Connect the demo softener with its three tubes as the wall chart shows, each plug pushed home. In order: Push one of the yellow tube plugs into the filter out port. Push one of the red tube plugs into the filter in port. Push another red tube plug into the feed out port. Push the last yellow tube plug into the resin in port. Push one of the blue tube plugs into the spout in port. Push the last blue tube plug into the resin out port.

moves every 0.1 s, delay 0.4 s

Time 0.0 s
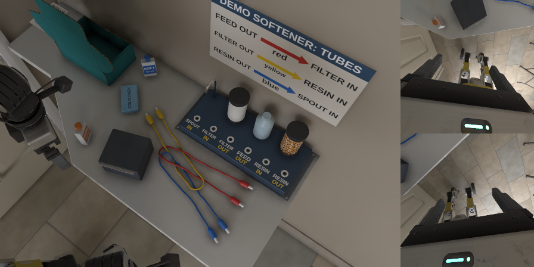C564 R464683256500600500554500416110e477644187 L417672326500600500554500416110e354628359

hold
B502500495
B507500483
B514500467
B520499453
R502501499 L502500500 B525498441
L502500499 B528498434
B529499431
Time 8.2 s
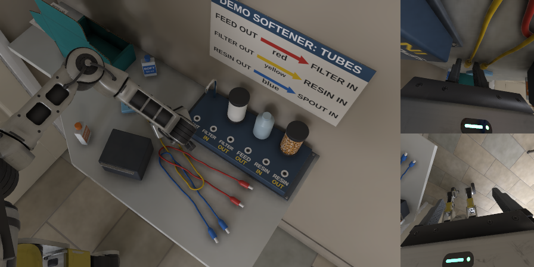C564 R486683224500600500516500401110e469644155 L463746386464571561413499450027e427665370

hold
hold
hold
hold
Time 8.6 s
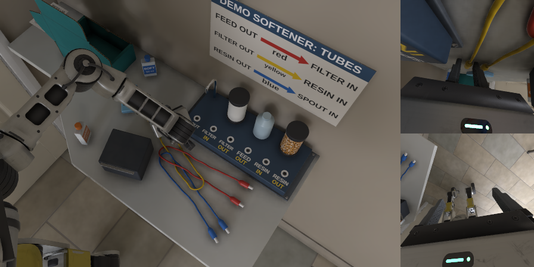C564 R486683223500600500516500401110e469644155 L463746386465571561413500450027e426667371

hold
hold
hold
hold
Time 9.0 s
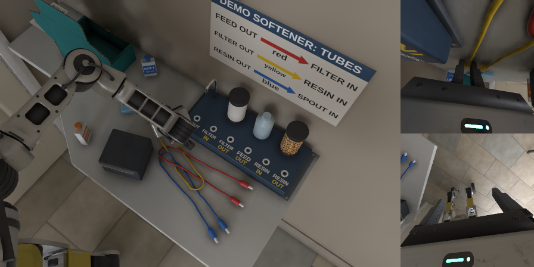C564 R486683223500600500516500401110e469644155 L463746386465571561413500450015e426667371

L498499503
L499493502500502501500
L503485500498506504500
L507480497496510507500
L511481495494515510500
L513485494492520513500
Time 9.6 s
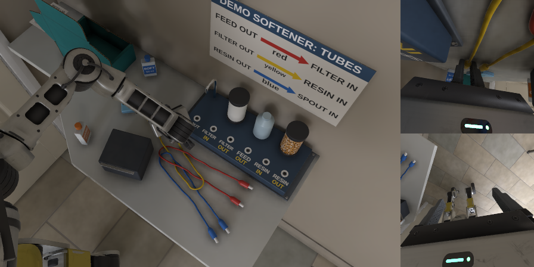C564 R486683224500600500516500401110e469644155 L463745387465571561413500451014e425666372

L515487493491524514500
L516488493492525515500
L517489493492525515500
L518490493492525515500
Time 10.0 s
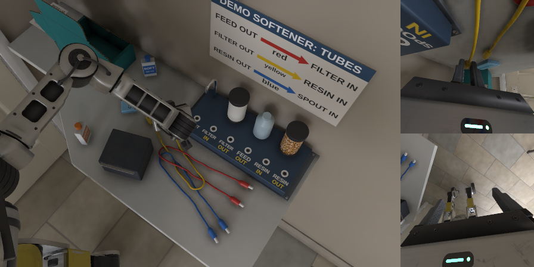C564 R486683224500600500516500401110e469644155 L467737385469572562406483472014e425663372

L518491492493525515500
L518492491494525516500e511490493
L518493491494525516500
L518492491495525516500
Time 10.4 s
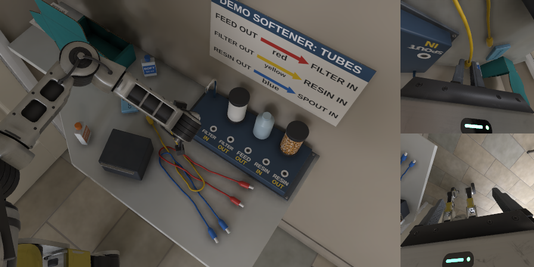C564 R486683224500600500516500401110e469644155 L474732382476573564409460511014e427660370

L518493491495525516500
L518494491496525516500
L518495491496526516500
L518495491497526516500
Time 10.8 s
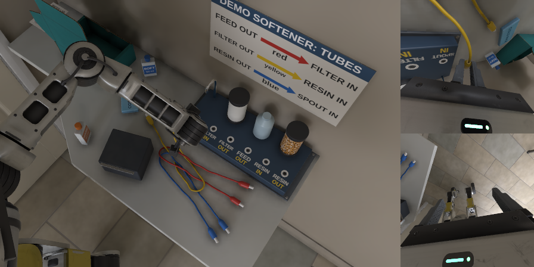C564 R486683224500600500516500401110e469644155 L482729378483574565432443546014e432656367

L517495491497525516500
L517496491498525516500
L517497492498526516500
L518497491499526516500
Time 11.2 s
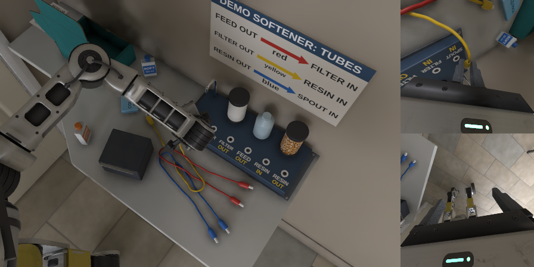C564 R486683224500600500516500401110e469644155 L490726374490574566469434569014e436654364

L517497492500525516500e508503494
L516497491501525517500
L515499492501526517500
L516499492501526516500
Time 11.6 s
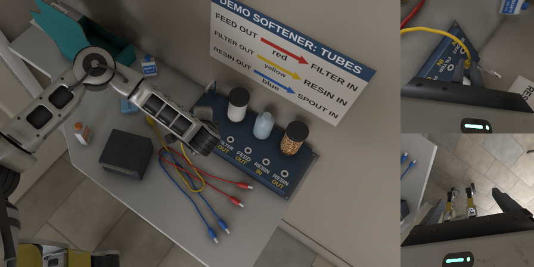C564 R486683224500600500516500401110e469644155 L496725371497574567508434574014e439653362

L515499493502525516500
L514499493503525517500
L514499494503525517500e504502496
L513500494503525517500e503503497
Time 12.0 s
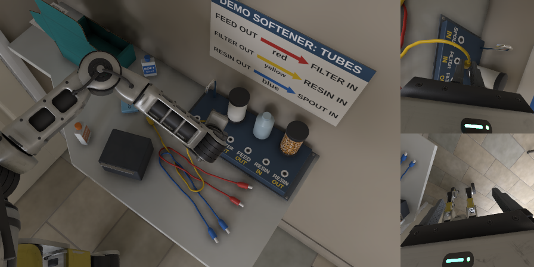C564 R486683224500600500516500401110e469644155 L504724367505574568555442559014e443653358

L512501495504525517500e504502496
L511500495505525516500
L510501495505525516500
L510501496506525517500e502505499
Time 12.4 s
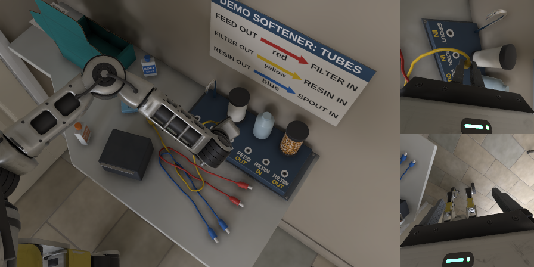C564 R486683224500600500516500401110e469644155 L510724364511573568582455534014e445653356

L509503497506524517500
L507505498506522515500
L505509498505517511500
L503513498503512508500
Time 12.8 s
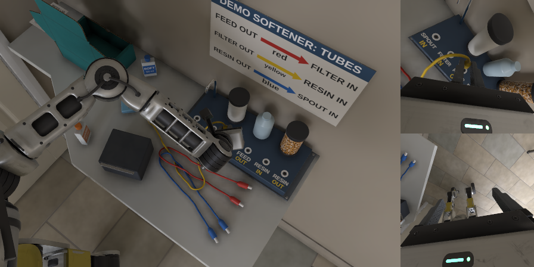C564 R486683224500600500516500401110e469644155 L515724362520571568598480492014e446654355

L502514499502506504500
L501511500501502501500e501510500
L500506500
hold
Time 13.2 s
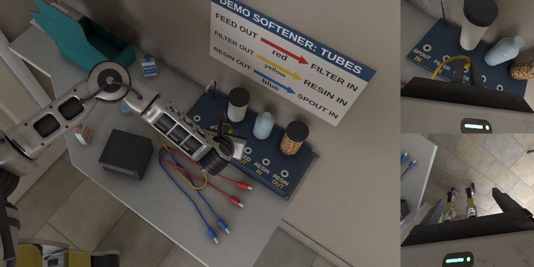C564 R486683224500600500516500401110e469644155 L517728361525570567594499466014e447655354

L500500500
hold
hold
L500499499
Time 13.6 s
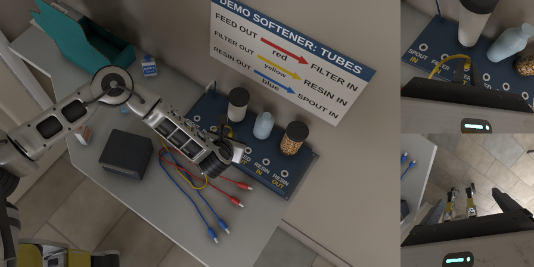C564 R486683224500600500516500401110e469644155 L518731361525570567594500465014e448658354

L501499499
L501500499
L501503499
L500505500
L500505500
L500505500
L500507500
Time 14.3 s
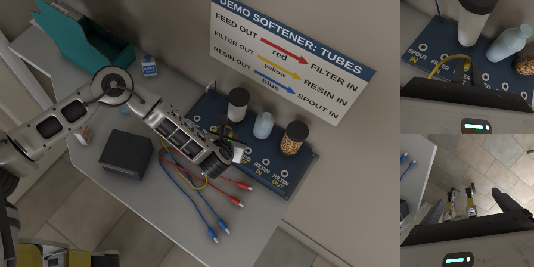C564 R486683224500600500516500401110e469644155 L518731361525570567594500465014e448658353

hold
hold
hold
L500507500
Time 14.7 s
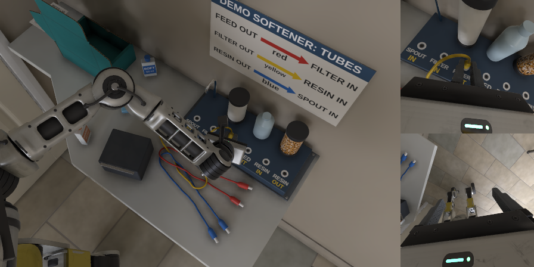C564 R486683224500600500516500401110e469644155 L518733361525569567594500465014e449659353

L499511500
L499514500
L499517500
hold
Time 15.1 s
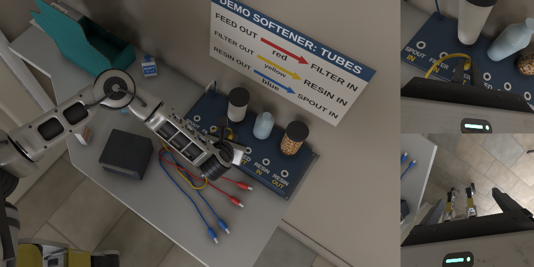C564 R485683224500600500516500401110e469644155 L518733361525569568594500465014e449659352

L499512500
L499508500
L499504500
L499501500
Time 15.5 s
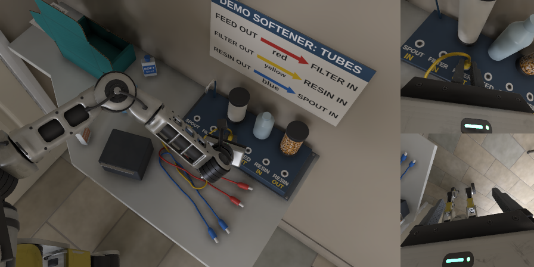C564 R485683223500600500516500401110e469644155 L518735361526568569594500465014e449661352

L499500500
hold
L500499500
hold
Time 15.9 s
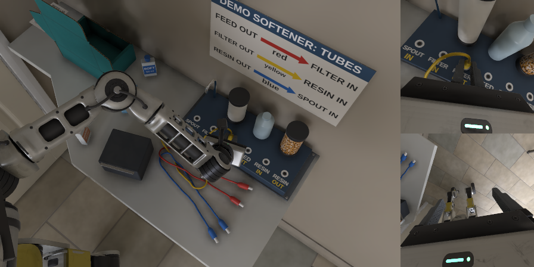C564 R486684224500600500516500401110e469644155 L518735361526569568594500465014e449660352

hold
L499499500500500500517
hold
L500500500
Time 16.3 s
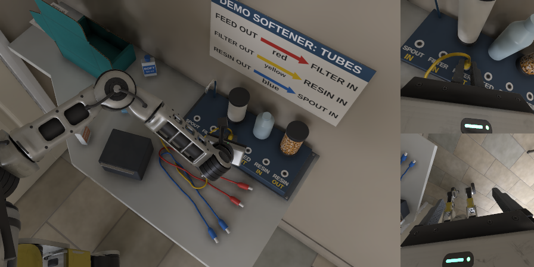C564 R486683224500600500516500401110e469644155 L518735361525570567594500465014e449660353

hold
L500499498
L498495495
L496489490500500500503
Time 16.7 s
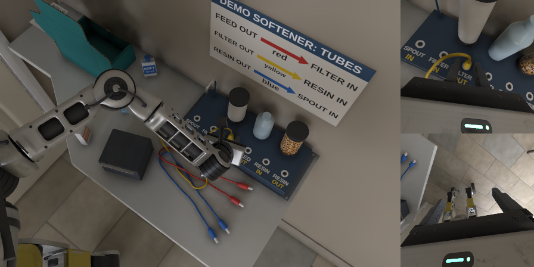C564 R486683224500600500516500401110e469644155 L518735361525570567594500465031e449660353

L494483484
L493479481
L493480479498499499500
L494485481494496496500
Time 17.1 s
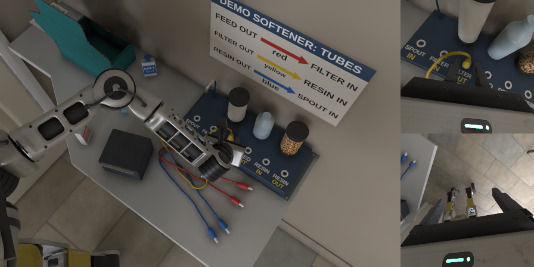C564 R486683224500600500516500401110e469644155 L517732359525570567593500464034e448659353

L496492484489493492500
L497499487484490489500
L498503490481487487500
L499504491479485486500
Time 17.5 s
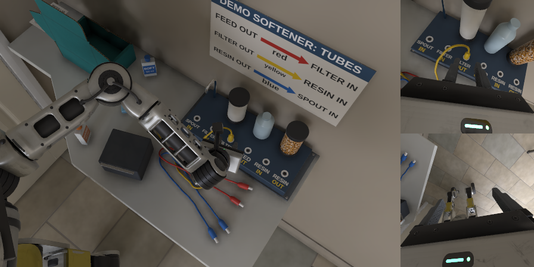C564 R486683224500600500516500401110e469644155 L514724350526572565594496467034e448654353

L500503491478484487500
L500502492478484487500
L499501492479484488500
L499500493479484489500
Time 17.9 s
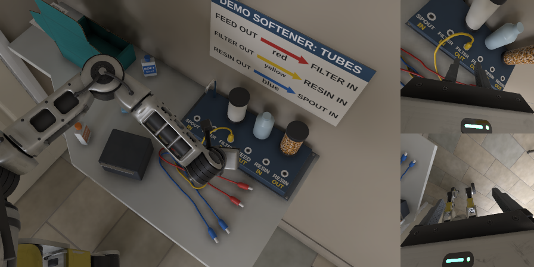C564 R486683224500600500516500401110e469644155 L513725345530582549595472489034e442655359

L500500493478483489500
L501500492478483489500e484505511
L502500492478483490500e485505510
L502501491478483490500e484507510
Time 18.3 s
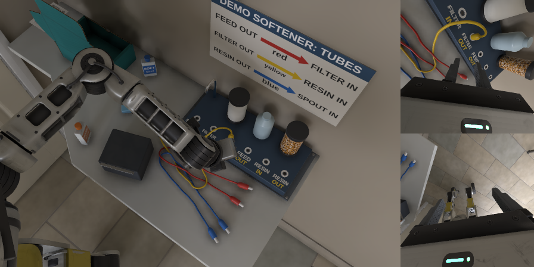C564 R486683224500600500516500401110e469644155 L513725342536589529587457523034e435658365

L502503492477484490500e485509508
L503504491477484491500
L504505490476484492500
L505509489476485492500
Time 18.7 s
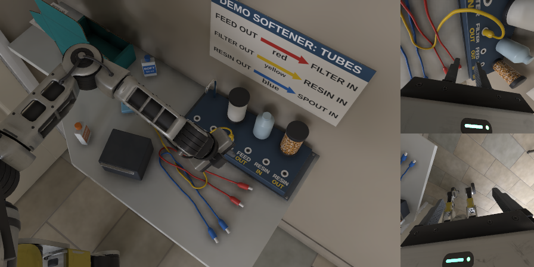C564 R486683224500600500516500401110e469644155 L513725339543589512572458555034e430660369

L506512489476487493500
L507515490478489494500
L507518491482491496500
L506517493488494497500
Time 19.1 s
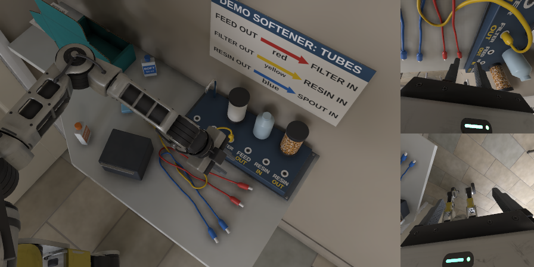C564 R486683224500600500516500401110e469644155 L515728334556583491548477585034e423666372

L505513495
L503508498498500500500
hold
L500501500500500500500
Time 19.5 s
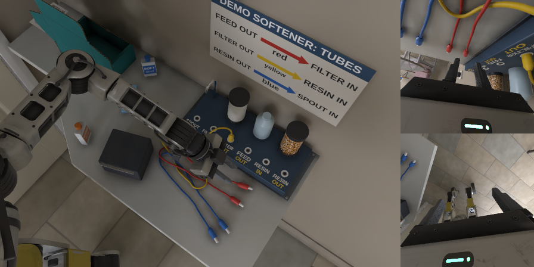C564 R486683224500600500516500401110e469644155 L518734330562575478535498593034e421670373

hold
hold
hold
L504504499501499502500
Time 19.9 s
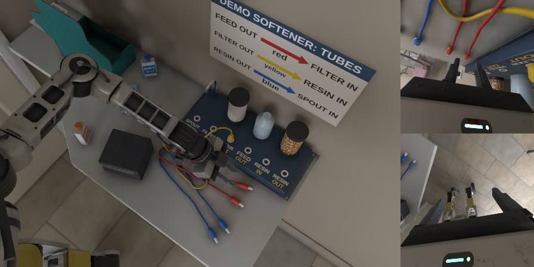C564 R486683224500600500516500401110e469644155 L519737329563574476535501594034e423673372

L508509497502498504500
L512514495503498505500
L513516495503499505500
L513516495501499503500e518504488
L510514497e513503491
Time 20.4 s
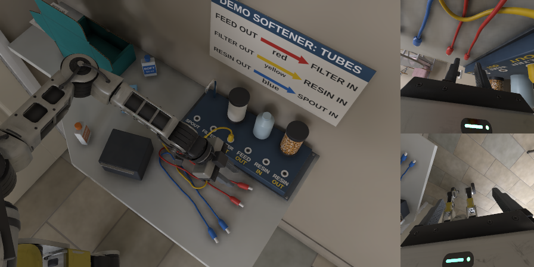C564 R486683224500600500516500401110e469644155 L520738329562575478534500594034e425673370

L507509498
L504505499
hold
L501502500500500500465
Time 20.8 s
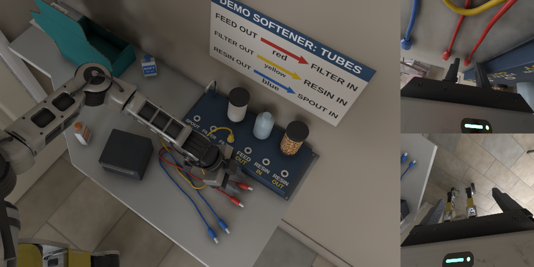C564 R486683224500600500516500401110e469644155 L525745327558579481532500595034e433675365

hold
hold
hold
hold
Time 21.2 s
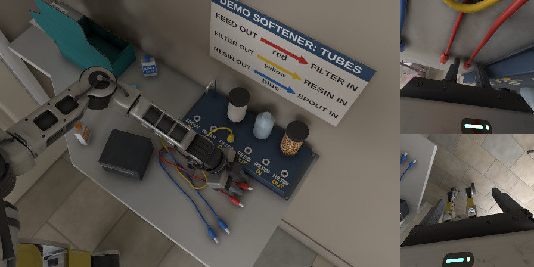C564 R485683224500600500516500401110e469644155 L527746326558579481532500595034e434676365

hold
L500497500
L500491499501501500500
L498481498505504500500
L495476497508508499500
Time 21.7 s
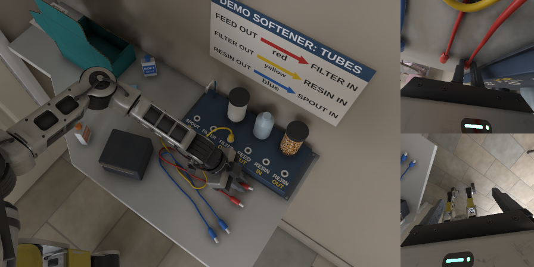C564 R486683224500600500516500401110e469644155 L527746326558579480532500595014e434676365

L492476496513514498500
L489478496517518498500
L486479497519521499500
L485481499519522499500
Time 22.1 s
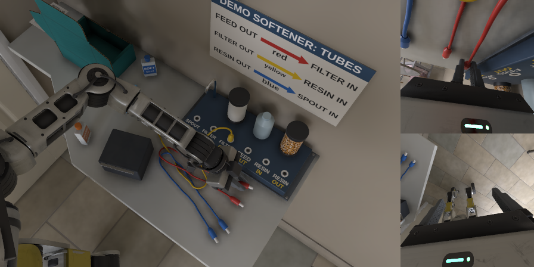C564 R486683224500600500516500401110e469644155 L526739325557580482538493592014e433672366

L484484502519521499500
L483485505520521499500
L483486508520522499500
Re500500500 L483488510519522499500e488487507
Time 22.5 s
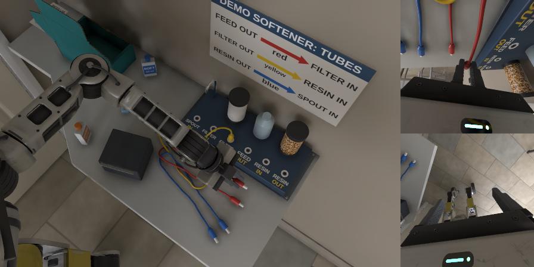C564 R486683224500600500516500401110e469644155 L520730324555582487562469572014e431666368

L483490512519521499500e486488507
L483491515520521499500e486491506
L485493517520521500500
L486494519520521500500
